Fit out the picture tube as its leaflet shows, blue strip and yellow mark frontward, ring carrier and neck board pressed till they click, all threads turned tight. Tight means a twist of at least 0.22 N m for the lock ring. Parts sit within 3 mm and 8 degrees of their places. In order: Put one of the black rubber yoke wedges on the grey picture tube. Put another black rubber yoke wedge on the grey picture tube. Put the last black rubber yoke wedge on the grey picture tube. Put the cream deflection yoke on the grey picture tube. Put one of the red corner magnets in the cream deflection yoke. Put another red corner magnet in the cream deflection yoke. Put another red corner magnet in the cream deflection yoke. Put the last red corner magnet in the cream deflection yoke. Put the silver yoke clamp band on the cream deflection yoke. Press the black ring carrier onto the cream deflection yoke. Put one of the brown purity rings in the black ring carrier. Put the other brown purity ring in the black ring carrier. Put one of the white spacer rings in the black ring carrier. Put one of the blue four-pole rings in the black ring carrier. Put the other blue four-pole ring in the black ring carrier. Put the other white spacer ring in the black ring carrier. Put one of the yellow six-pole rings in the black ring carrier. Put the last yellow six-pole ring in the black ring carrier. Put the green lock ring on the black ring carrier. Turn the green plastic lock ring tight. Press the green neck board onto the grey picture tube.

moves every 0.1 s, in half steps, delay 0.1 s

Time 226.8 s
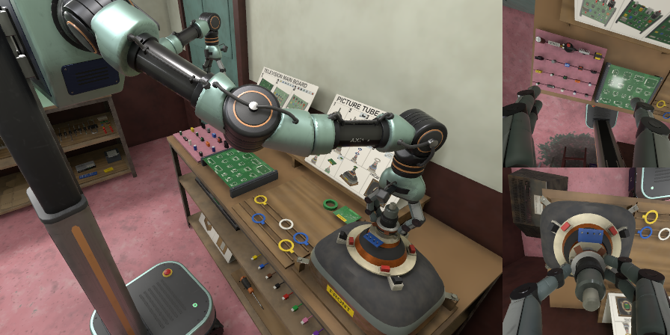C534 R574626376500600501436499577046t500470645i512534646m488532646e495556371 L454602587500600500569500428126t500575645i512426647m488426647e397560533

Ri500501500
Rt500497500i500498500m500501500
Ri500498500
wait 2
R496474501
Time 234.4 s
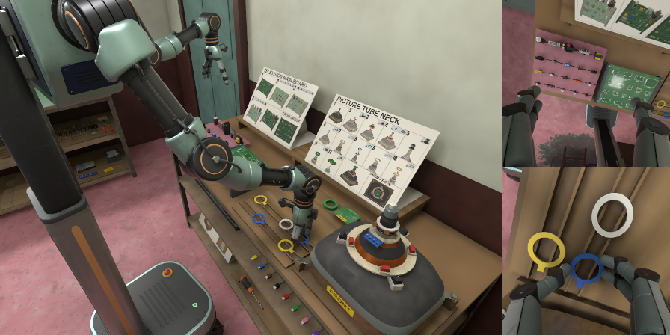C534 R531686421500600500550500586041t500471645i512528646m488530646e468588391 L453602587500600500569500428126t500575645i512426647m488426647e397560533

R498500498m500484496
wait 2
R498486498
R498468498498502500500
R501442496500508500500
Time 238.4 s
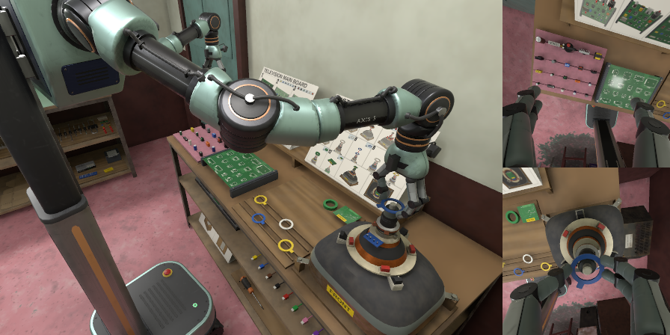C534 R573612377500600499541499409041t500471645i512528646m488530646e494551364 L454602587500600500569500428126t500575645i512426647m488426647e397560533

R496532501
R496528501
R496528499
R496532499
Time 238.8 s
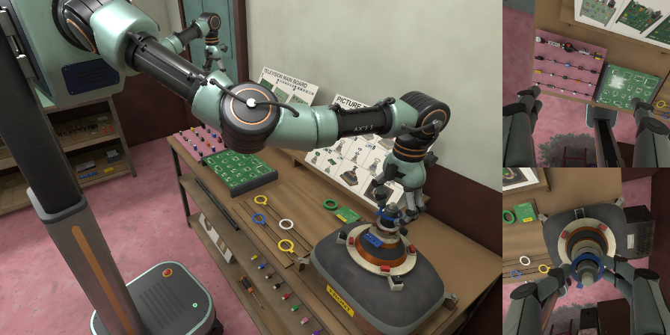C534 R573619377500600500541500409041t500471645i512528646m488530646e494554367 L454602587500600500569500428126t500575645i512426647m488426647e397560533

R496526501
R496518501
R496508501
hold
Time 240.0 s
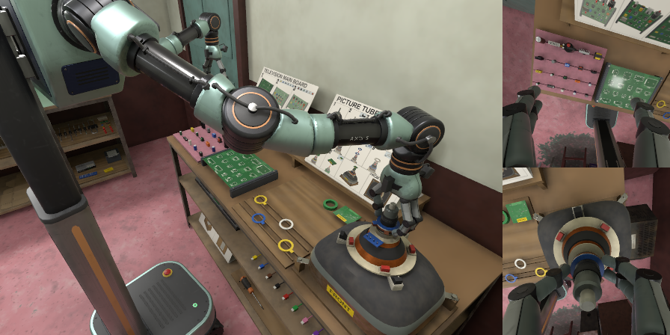C534 R573626377500600499540499408047t500468645i512531646m488533646e494556370 L454602587500600500569500428126t500575645i512426647m488426647e397560533

Ri500503500m500501500
Rt500498500
hold
R496496501
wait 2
R496472501
R496446501500498500500t500499500i500501500
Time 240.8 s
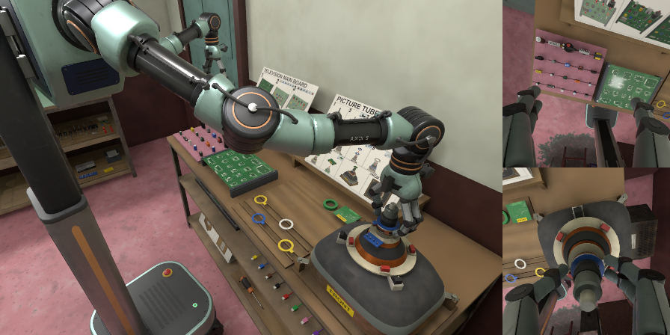C534 R573626377500600499540499408052t500465645i512534646m488535646e494556370 L454602587500600500569500428126t500575645i512426647m488426647e397560533

R494422501500494500500
R489412506500492500500
R477424520500484500500
R462450538500478500500
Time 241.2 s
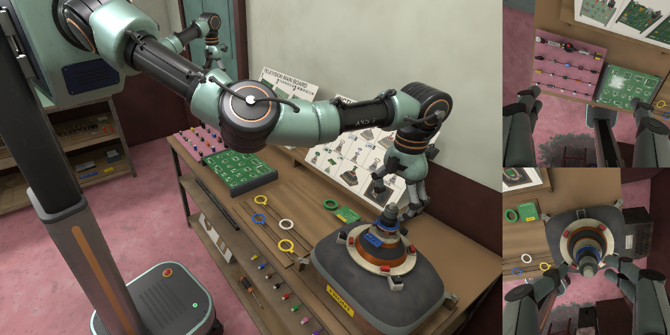C534 R573612378500600499543499410053t500464645i512535646m488535646e494551364 L454602587500600500569500428126t500575645i512426647m488426647e397560533

R445482559500470500500
R430508572502466502500
R423528575502464502500
R424540571502462500500
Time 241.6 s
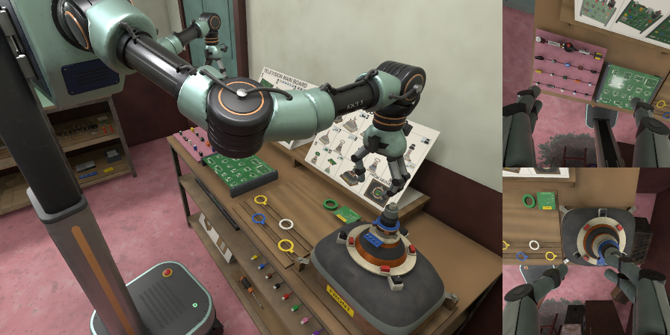C534 R563607389501600499561499421053t500464645i512535646m488535646e490548356 L454602587500600500569500428126t500575645i512426647m488426647e397560533

R425550566502462502500
R429554562500464502500
R429560562500464502500
R430560560502464500500
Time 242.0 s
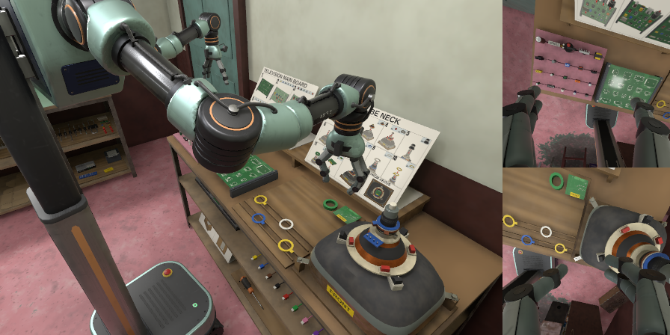C534 R548617403500600499580499440053t500464645i512535646m488535646e485555354 L454602587500600500569500428126t500575645i512426647m488426647e397560533

R428564558502462500500
R428566556500462500500
R430566554500462500500
R430568554500462500500
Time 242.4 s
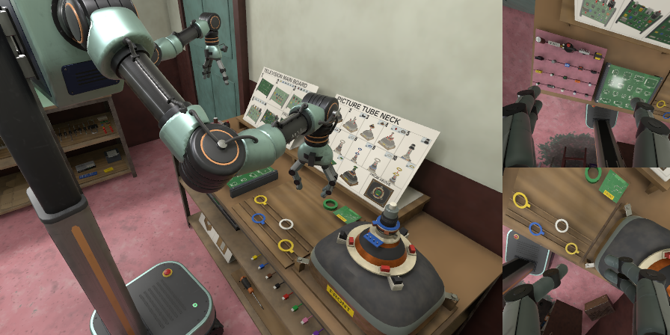C534 R534631415500600500593500464053t500464645i512535646m488534646e476570360 L454602587500600500569500428126t500575645i512426647m488426647e397560533

R433568551500464500500m500501500
R432572553500462500500
R432572553500462500500
R432572553500462500500
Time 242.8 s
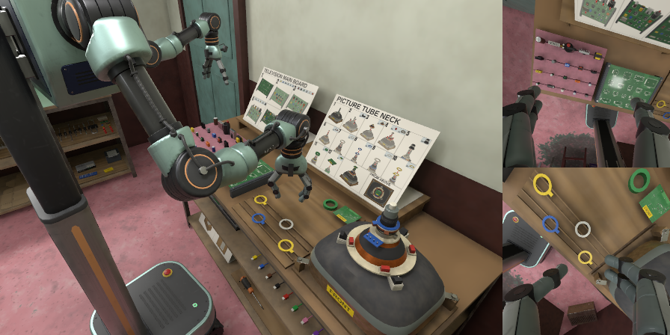C534 R520646427500600500600500490054t500464645i512535646m488535646e463585370 L454602587500600500569500428126t500575645i512426647m488426647e397560533

R433570551500464500500
R433572551500464500500
R437574550500464498500
R443574548500466498500
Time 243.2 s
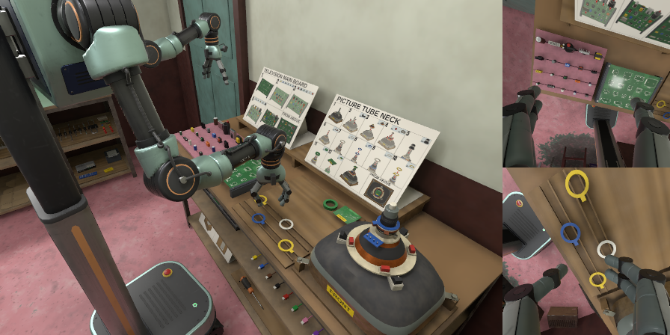C534 R506662438499600500598501517054t500464645i512535646m488535646e448594384 L453602587500600500569500428126t500575645i512426647m488426647e397560533

R457562535502478500500
R471548523
R487524508
hold
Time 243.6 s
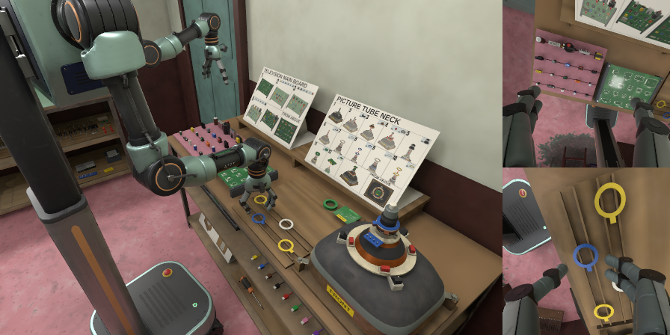C534 R497675446500600500594500534054t500464645i512535646m488535646e440597393 L453602587500600500569500428126t500575645i512426647m488426647e397560533

hold
hold
hold
hold
R502500498
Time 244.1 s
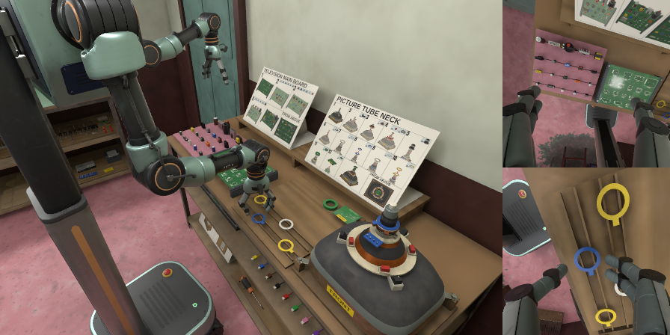C534 R496677446500600500594500533054t500464645i512535646m488535646e439597394 L453602587500600500569500428126t500575645i512426647m488426647e397560533

hold
hold
R500498500
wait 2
R498520498
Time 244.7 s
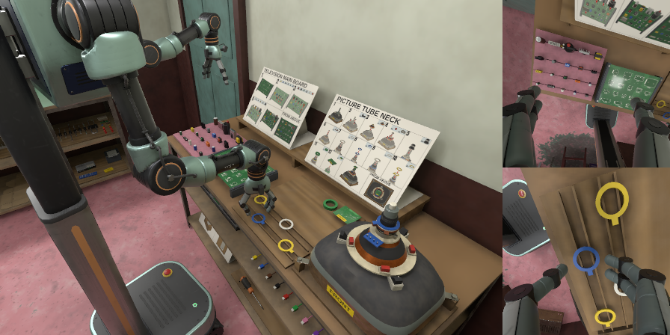C534 R497677446500600500594500533054t500464645i512535646m488535646e440597394 L453602587500600500569500428126t500575645i512426647m488426647e397560533

R496540499
R496544499
R500532500
R500518498
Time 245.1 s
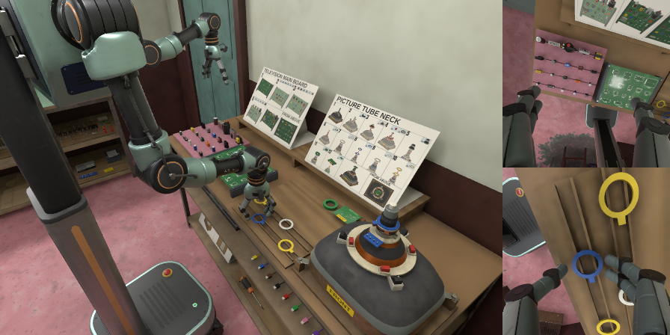C534 R496683446500600500594500533054t500464645i512535646m488535646e441597396 L453602587500600500569500428126t500575645i512426647m488426647e397560533

R498504498
hold
Rt500504501i500496501m500496501
Ri500495500
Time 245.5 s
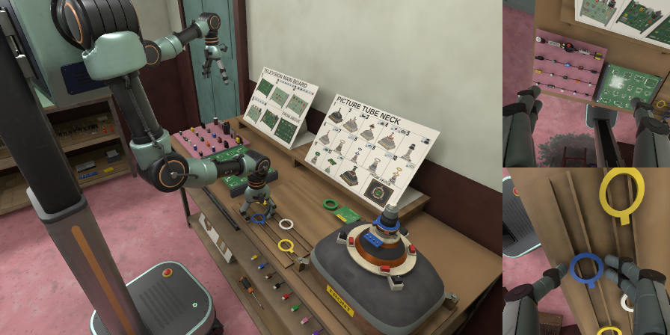C534 R497686446500600501594500533054t500464645i512535646m488535646e441597397 L453602587500600500569500428126t500575645i512426647m488426647e397560533

Rt500505500i500495500m500495500
Rt500505500i500495500m500495500
Rt500505500i500495500m500495500
Rt500502500i500499500m500495500
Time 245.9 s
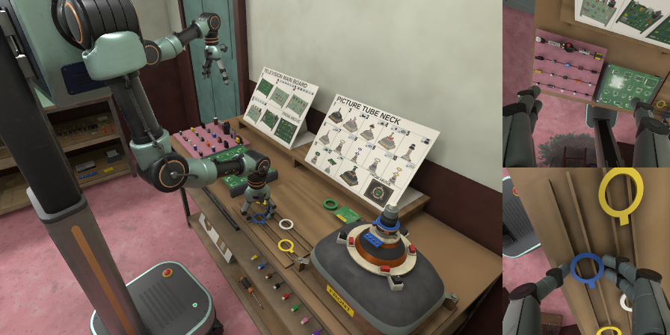C534 R497686446500600501594500533046t500469646i512530647m488534647e441597397 L453602587500600500569500428126t500575645i512426647m488426647e397560533

Rt500500499m500495500
Rm500494500
hold
Rt500505499i500496499m500497499
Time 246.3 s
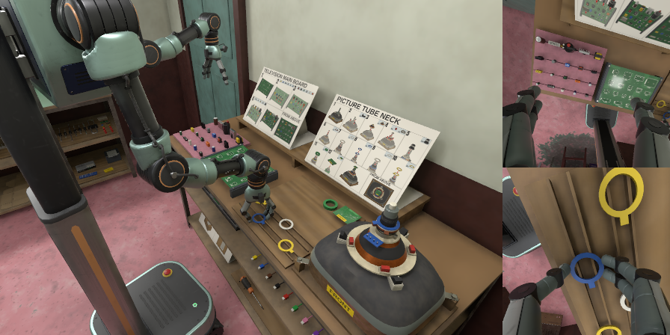C534 R497685446500600501594500533045t500469645i512530647m488531647e441597397 L453602587500600500569500428126t500575645i512426647m488426647e397560533

Rt500513497i500491498m500492498
Rt500520494i500486496m500486496
Rt500519494i500484496m500484496
Rt500518495m500483496
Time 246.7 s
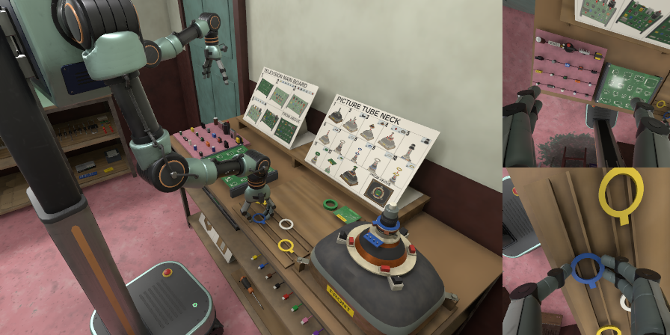C534 R497686446500600501594500533041t500472644i512529646m488531646e441597397 L453602587500600500569500428126t500575645i512426647m488426647e397560533

hold
hold
R498484498
R498466498
R505440495500504500500
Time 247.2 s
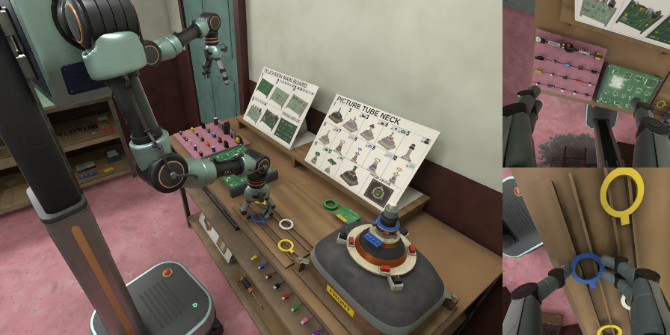C534 R496684446500600500594500533041t500471645i512528646m488530646e441597396 L453602587500600500569500428126t500575645i512426647m488426647e397560533

R510424488500508500500
R528412473500514500500
R544414459500520500500
R559418448500522500500
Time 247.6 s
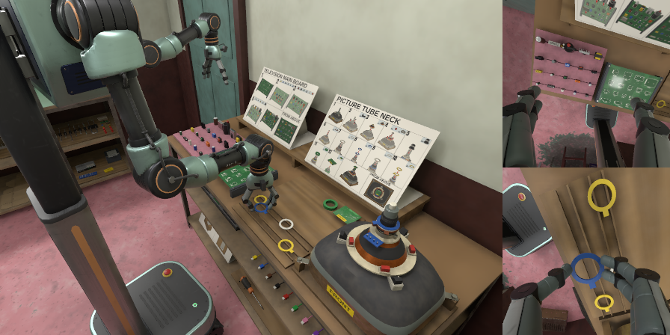C534 R500668442500600501596500526041t500471645i512528646m488530646e441596390 L453602587500600500569500428126t500575645i512426647m488426647e397560533

R562424444500524500500
R564428441500524500500
R564432441500524502500
R567430439500522500500
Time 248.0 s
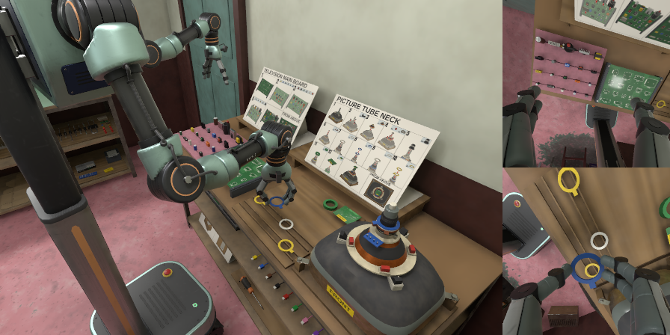C534 R514653430501600501600499509041t500471645i512528646m488530646e454590376 L454602587500600500569500428126t500575645i512426647m488426647e397560533

R567432439500522500500
R565432439500524500500
R566432441500524500500
R566432441500522500500
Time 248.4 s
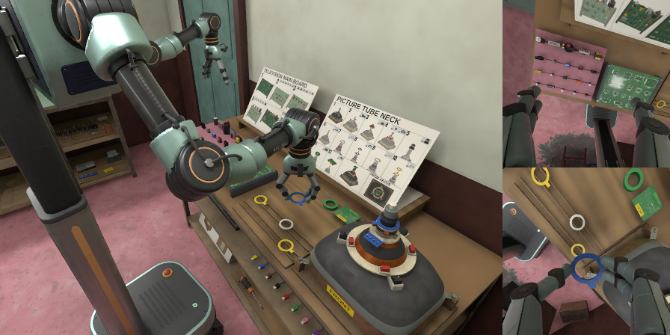C534 R528639418500600500600500492041t500471645i512528646m488530646e470577363 L454602587500600500569500428126t500575645i512426647m488426647e397560533

R565430439500522500500
R562430442500522500500
R564428441500524500500
R562430442500524500500
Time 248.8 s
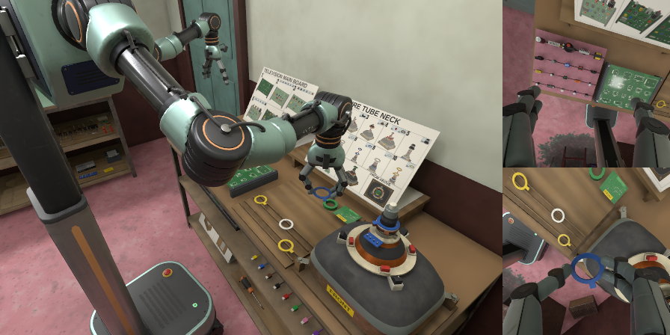C534 R544623404500600501597500474041t500471645i512528646m488530646e483557353 L454602587500600500569500428126t500575645i512426647m488426647e397560533

R563428439500524500500
R561432440500522498500
R563438437498522498500
R568450431498522498500
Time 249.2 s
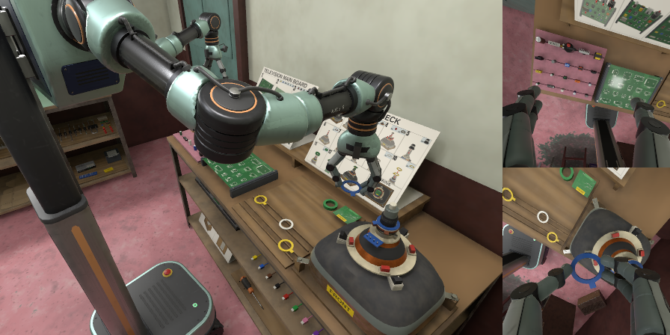C534 R557610393501600500592500460041t500471645i512528646m488530646e487547351 L454602587500600500569500428126t500575645i512426647m488426647e397560533

R570468430500522500500
R561496438500520500500
R547520450500516498500
R524534472498508498500
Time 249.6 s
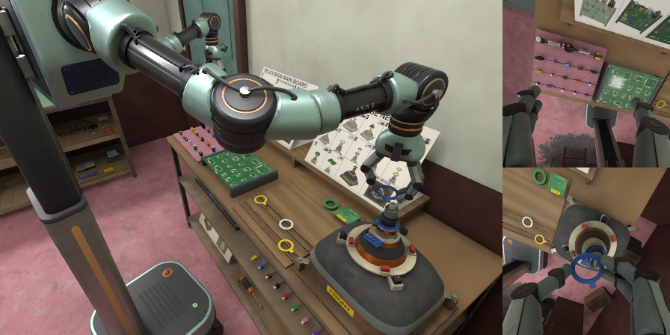C534 R571606379500600501584501446041t500471645i512528646m488530646e492548359 L454602587500600500569500428126t500575645i512426647m488426647e397560533

R504534489
R496522499
hold
hold
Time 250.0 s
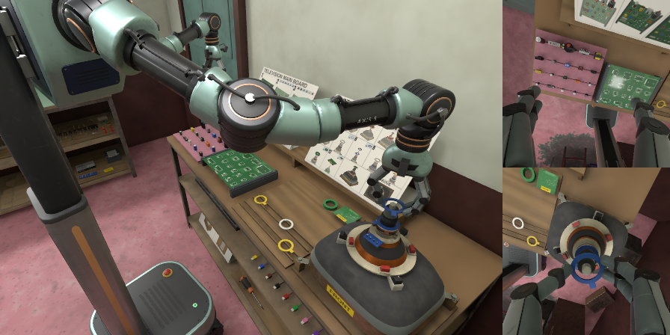C534 R573612377500600500583500444041t500471645i512528646m488530646e494551364 L454602587500600500569500428126t500575645i512426647m488426647e397560533

R496498501
hold
hold
R494496501
hold
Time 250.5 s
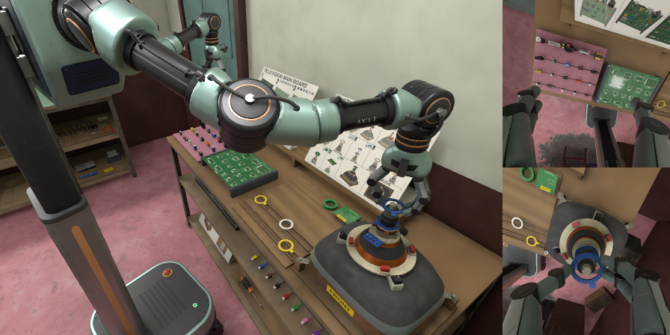C534 R573613377500600500583500444041t500471645i512528646m488530646e494551364 L454602587500600500569500428126t500575645i512426647m488426647e397560533

R494496501
hold
hold
hold
R496512499
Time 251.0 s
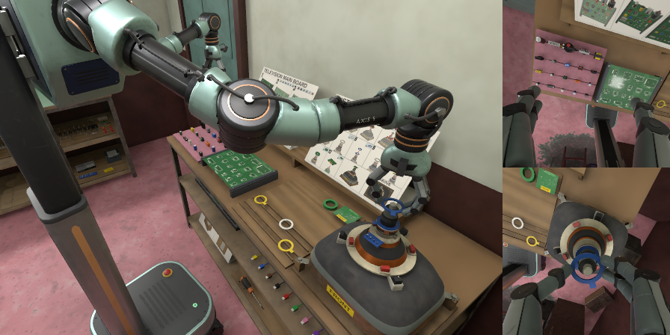C534 R573613377501600500583500444041t500471645i512528646m488530646e494551364 L454602587500600500569500428126t500575645i512426647m488426647e397560533

R495526497
R495530497
R496524499
R496526501
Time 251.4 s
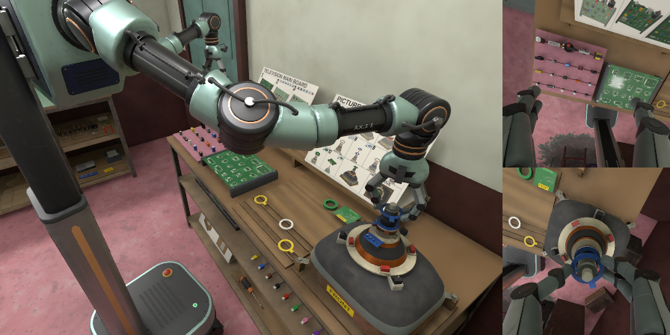C534 R573618377500600500583500444041t500471645i512528646m488530646e493554365 L454602587500600500569500428126t500575645i512426647m488426647e397560533

R496530501
R496526501
R496518501
hold
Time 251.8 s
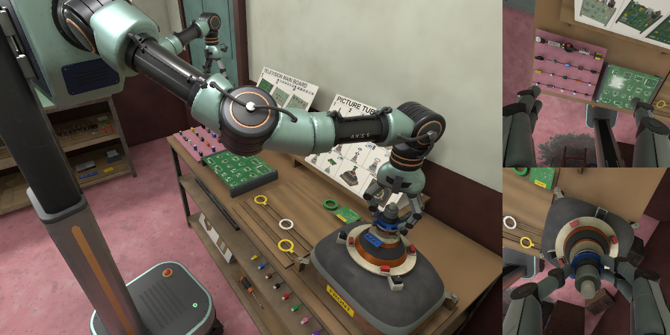C534 R573624377500600500583500444041t500471645i512528646m488530646e493556368 L454602587500600500569500428126t500575645i512426647m488426647e397560533

R496500499
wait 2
Rt500514496i500488497m500489497
Rt500505499i500496499m500496499
Rt500499500i500501500m500501500
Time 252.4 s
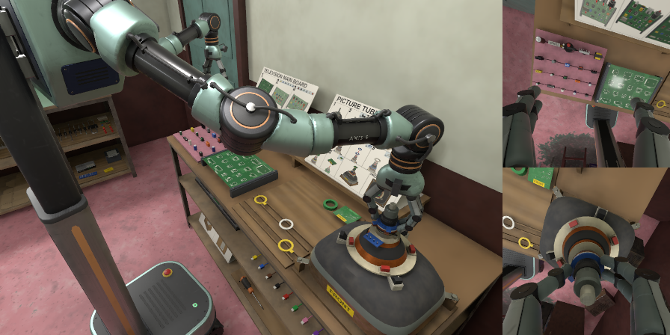C534 R573625377501600500583500444041t500471645i512528646m488530646e494556368 L453602587500600500569500428126t500575645i512426647m488426647e397560533

Rt500498500i500502500m500502500
Rt500497500i500503500m500503500
Rt500497500i500504500m500504500
Rt500497500
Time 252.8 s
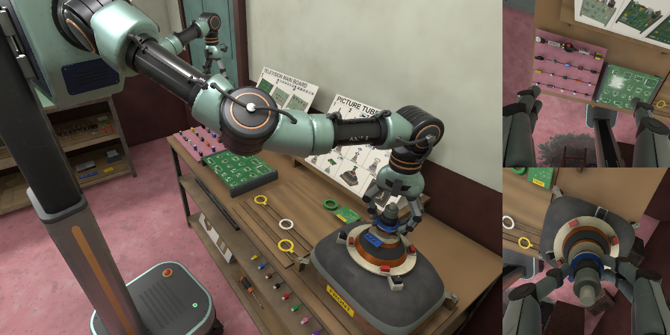C534 R573625377500600500583500444046t500468645i512530646m488532646e493556368 L454602587500600500569500428126t500575645i512426647m488426647e397560533

Rm500501500
Rt500498500i500502500
hold
hold
R496474501
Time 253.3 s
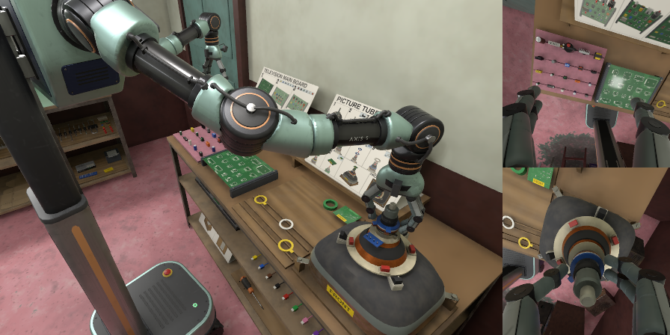C534 R573625377500600500583500444052t500465645i512534646m488534646e493556368 L454602587500600500569500428126t500575645i512426647m488426647e397560533

R496450501m500501500
R494424501500498500500
R489416506500494500500
R481424519500490500500
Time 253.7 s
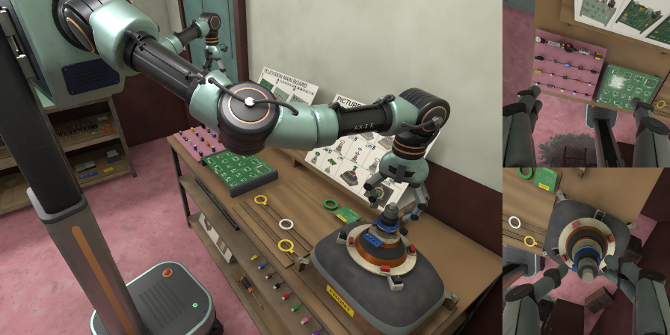C534 R573614377501600500584500445053t500465645i512534646m488535646e493553365 L454602587500600500569500428126t500575645i512426647m488426647e397560533

R467448538500484500500
R453480558500480502500
R441504572500478502500
R439528574502476500500
